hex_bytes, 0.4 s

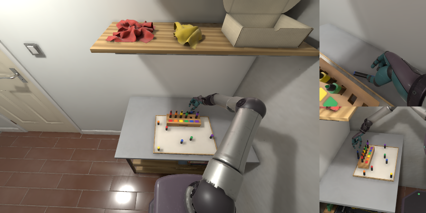R 253 788 672, -42 90 -11, -18 4 98, 14, tips 15 26 124, 15 68 126, 6 43 75, -10 40 66, -21 39 59. Base. Camera 868, 0 76 65, 100 0 0

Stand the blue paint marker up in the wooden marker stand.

7AD80488F82380772FD93800800800800800800800800800800800800800800800800800800
